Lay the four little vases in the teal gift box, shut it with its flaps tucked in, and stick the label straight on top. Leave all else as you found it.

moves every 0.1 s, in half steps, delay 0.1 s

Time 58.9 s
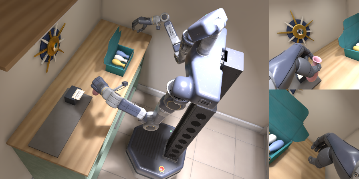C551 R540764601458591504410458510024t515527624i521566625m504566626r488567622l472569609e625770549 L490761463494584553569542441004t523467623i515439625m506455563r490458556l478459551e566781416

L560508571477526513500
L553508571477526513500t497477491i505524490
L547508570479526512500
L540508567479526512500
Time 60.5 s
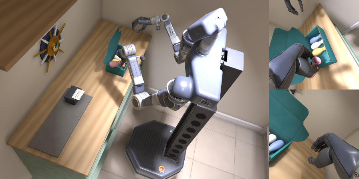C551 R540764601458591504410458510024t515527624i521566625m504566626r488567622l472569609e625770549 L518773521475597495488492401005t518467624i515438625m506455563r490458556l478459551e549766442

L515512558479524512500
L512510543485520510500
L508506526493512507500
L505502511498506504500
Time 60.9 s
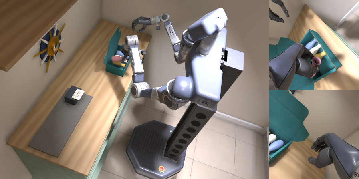C551 R540764601458591504410458510024t515527624i521566625m504566626r488567622l472569609e625770548 L520776534464592485473474407005t517467624i515438625m506455563r490458556l478459551e546757453

Lt497484494i503519492m500499499r500499499l500499499
Lt496492497i502512496
hold
Lt499490497i502511497
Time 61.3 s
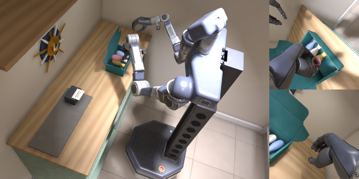C551 R540764601458591504410458510024t515527624i521566625m504566626r488567622l472569609e625770548 L521776535462591484471472408006t515468624i515439625m506455562r490457555l478458550e546755454

Lt502489497i502510497
hold
L501498494
hold
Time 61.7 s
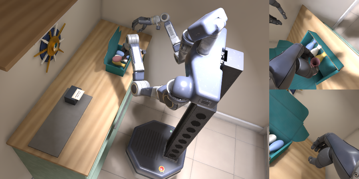C551 R540764601458591504410458510024t515527624i521566625m504566626r488567622l472569609e625770548 L520776535462591485471473408007t513469624i516439625m506454562r490457555l478458550e546755454

hold
hold
L498506497
L495518496
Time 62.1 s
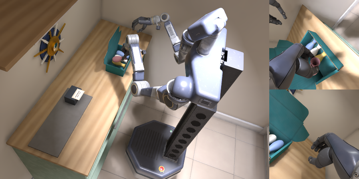C551 R540764601458591504410458510024t515527624i521566625m504566626r488567622l472569609e625770548 L520776535463591485471473408007t514469624i516439625m506454562r490457555l478458550e546756454

L488534493
L484546494500498500500t503489497m500500501
L486550493t503486496i501513495
L489546495t503483495i502515494
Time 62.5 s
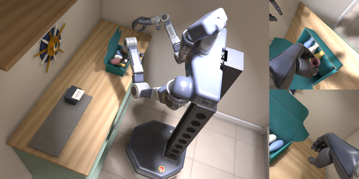C551 R540764601458591504410458510024t515527624i521566625m504566626r488567622l472569609e625770548 L518784534463591484471472408007t514469624i516439625m506454562r490457555l478458550e546758452

L494540494t503481494i503518493
L499532496t503478492i504520492
L502526496t503476491i504523490
L506524494t503475490i503524489
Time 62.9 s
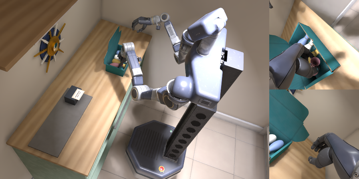C551 R540764601458591504410458510024t515527624i521566625m504566626r488567622l472569609e625770548 L516793534463591484472472408006t515468624i517439625m506455563r490457555l478458550e547760449

L507522496
L505520497
L505516497
L502512496
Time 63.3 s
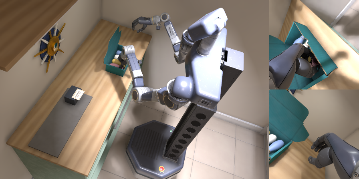C551 R540764601458591504410458510024t515527624i521566625m504566626r488567622l472569609e625770548 L517798533463591484472472408005t516467623i518439625m506454563r490457555l478458550e549762448

hold
hold
hold
L502498499t501488496i501513495
L503500501499502498500t501500500i500501500
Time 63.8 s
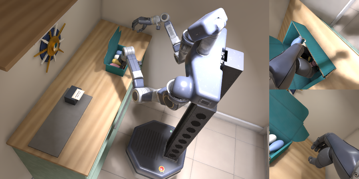C551 R540764601458591504410458510024t515527624i521566625m504566626r488567622l472569609e625770549 L517800533462591484472472408005t517467623i518439625m506454563r490457555l478458550e549763447

L503500501t500501500i500499500
R499496496 L503496501t499502500i500497500
R495486486 L503486501t499503500i500496500
R488474472501504497500 L503472501t499509500i500491500m500501503r500501502l500501502
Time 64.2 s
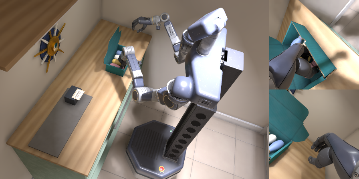C551 R539764601458591504410458510024t515527624i521566625m504566626r488567622l472569609e625770549 L517800534463591484471472409009t517469624i518437625m506454563r490457555l478458550e549762448

R475456452499508496500e496492512 L506446501t499511500i499489500m500501506r500502506
R465440434498510494500e491486523 L510422500502498499500t499508500i498493500r500501504l501502505
R461432428500512493500e481480532 L512410492506492498500m500500506r500503504l501502506
R460432426498512494500e472472541 L510414483512486499500i498500500m500501505r500501505
